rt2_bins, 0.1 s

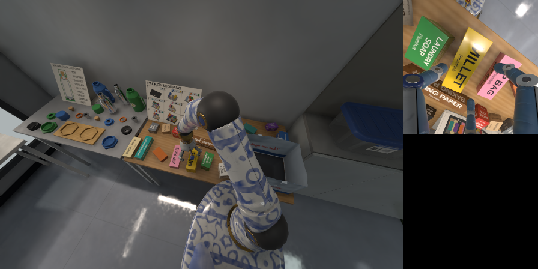R 350 339 106, 0 -1 -100, -6 100 -1, 97, tips 0 -56 147, 49 28 146, -49 28 146. Base. Camera 9 170 847, 55 14 -83, 26 -97 0

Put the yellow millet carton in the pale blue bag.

0 128 127 127 129 128 129 82 128 128 128 128 128 128 128 128 128 128 128 128
